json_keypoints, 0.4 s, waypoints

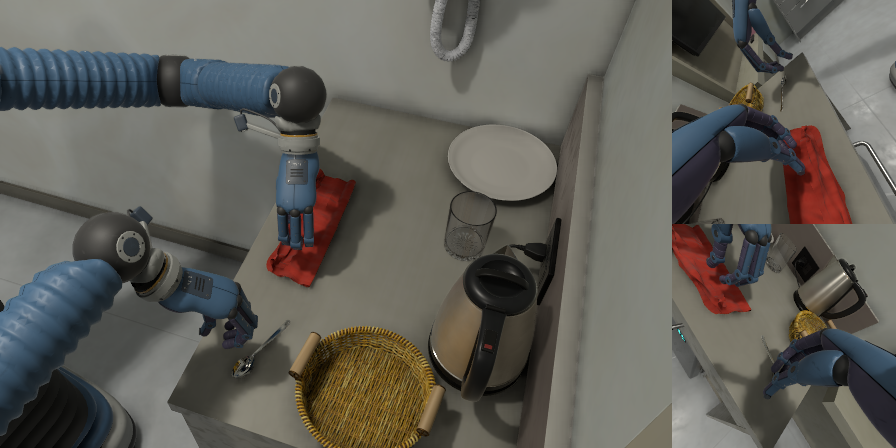R 639 231 832, -5 -3 -100, 87 48 -5, 20, tips 15 24 144, 23 59 142, 6 59 142, -11 60 137. L 635 460 817, -1 5 -100, -46 89 5, 22, tips 15 -23 144, 23 -60 142, 6 -60 142, -11 -61 138. Camera 1013 -76 1613, -31 56 -77, 88 48 -1
{"right": {"points": [645.0, 233.7, 952.2, 621.7, 220.9, 833.4, 657.0, 240.4, 831.2], "thumb": [14.7, 23.7, 144.5], "index": [23.2, 59.0, 142.1], "middle": [6.2, 59.2, 142.2], "ring": [-10.5, 59.8, 137.3]}, "left": {"points": [636.9, 454.8, 936.9, 625.7, 478.7, 818.0, 644.9, 441.9, 816.1], "thumb": [15.2, -23.4, 144.4], "index": [23.0, -59.9, 142.1], "middle": [6.2, -60.1, 142.2], "ring": [-10.8, -60.7, 137.8]}}

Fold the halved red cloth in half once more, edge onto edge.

{"right": {"points": [645.1, 234.0, 952.0, 621.6, 221.2, 833.3, 657.1, 240.8, 831.1], "thumb": [14.8, 23.5, 144.7], "index": [23.2, 59.2, 142.1], "middle": [6.2, 59.2, 142.4], "ring": [-10.5, 60.0, 137.4]}, "left": {"points": [649.0, 409.0, 934.9, 643.8, 435.8, 816.2, 652.0, 395.0, 813.9], "thumb": [15.2, -22.9, 144.3], "index": [23.0, -59.1, 142.1], "middle": [6.2, -60.2, 142.1], "ring": [-10.8, -60.6, 137.7]}}
